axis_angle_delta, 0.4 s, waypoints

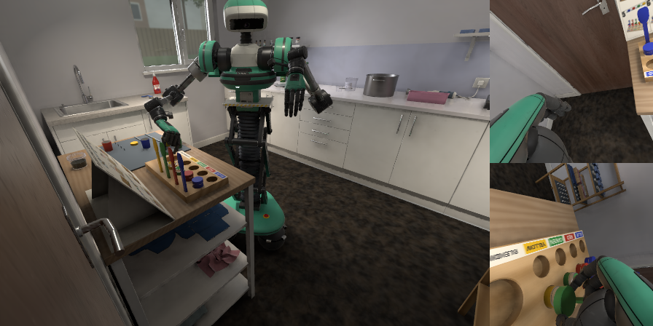R 516 -247 951, 43 -6 -90, 12 99 -1, 22, tips 15 22 124, 15 72 125, 7 45 63, -10 43 56, -22 42 51. L 420 267 1128, 0 0 -100, -100 0 0, 96, tips 15 12 123, 21 -106 124, 4 -106 125, -13 -107 122, -28 -104 102. Base. Camera 1315 304 1347, -86 -22 -46, -23 97 -3

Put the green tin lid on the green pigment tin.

right position: 6.0 6.6 -1.2; rotation: 0.01 -0.10 1.00 3.5; gripper: 0.8; thumb: 0.1 1.8 -0.4; index: 0.2 -1.8 -0.4; middle: 0.0 0.0 0.0; ring: 0.0 0.0 0.0; little: 0.0 0.0 0.0
left position: 0.0 0.0 0.0; rotation: 0.99 -0.05 0.09 0.1
base: 0.0 0.0 0.0
